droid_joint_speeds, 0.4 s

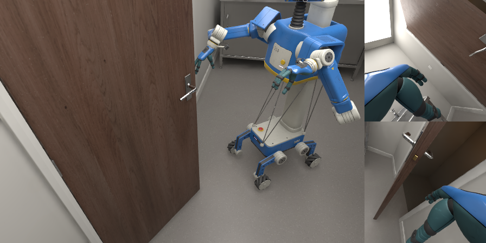R joints 59 51 -35 118 -128 101 -120, 563 -137 962, 0 0 -100, 100 0 0, 96, tips 15 -12 123, 21 106 124, 4 106 125. L joints 9 58 41 140 50 -84 29, 468 397 1116, 64 9 -77, -76 -10 -64, 72, tips 15 -3 125, 21 -91 126, 4 -90 125. Torso joints 497. Base. Camera 1160 1091 1760, -25 -71 -66, -92 38 -7

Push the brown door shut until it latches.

[0.00, 0.00, 0.00, -0.01, 0.00, 0.00, 0.00, 0.00, 0.000, 0.000, 0.000, 0.000, 0.000, 0.000, 0.000, 0.000, 0.000, 0.00, 0.00, -0.01, -0.01, -0.01, 0.01, 0.00, 0.24, 0.000, 0.000, 0.000, 0.000, 0.000, 0.000, 0.000, 0.000, 0.000, 0.000, -0.022, 0.117, -0.235]
